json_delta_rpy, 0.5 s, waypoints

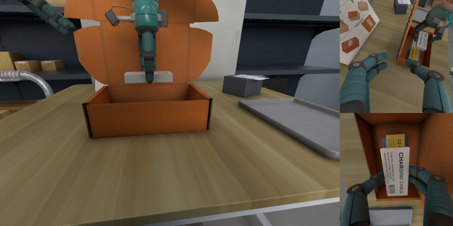R 568 1 124, 1 0 -100, 100 5 1, 45, tips 0 -31 145, 12 31 146, -12 31 147. L 648 206 236, 20 -70 -68, -94 -32 5, 40, tips 0 29 146, 12 -28 146, -12 -28 146. Base. Head -6 22. Camera 182 -9 177, 92 -10 -37, -10 -99 0

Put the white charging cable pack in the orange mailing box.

{"right": {"position": {"x": 1.9, "y": -0.3, "z": -57.7}, "rotation": {"roll": 0.1, "pitch": 0.0, "yaw": 0.0}, "grip": 0.24, "thumb": {"thumb_x": 0.0, "thumb_y": 9.3, "thumb_z": -1.9}, "index": {"index_x": 0.0, "index_y": -6.3, "index_z": -1.5}, "middle": {"middle_x": 0.0, "middle_y": -7.2, "middle_z": -1.6}}, "left": {"position": {"x": 0.0, "y": -0.1, "z": -0.1}, "thumb": {"thumb_x": 0.0, "thumb_y": 0.0, "thumb_z": -0.1}, "index": {"index_x": 0.0, "index_y": -0.8, "index_z": 0.1}, "middle": {"middle_x": 0.0, "middle_y": -0.9, "middle_z": 0.2}}, "base": {"forward": -0.1, "left": 0.1, "turn_left": 0.0}}
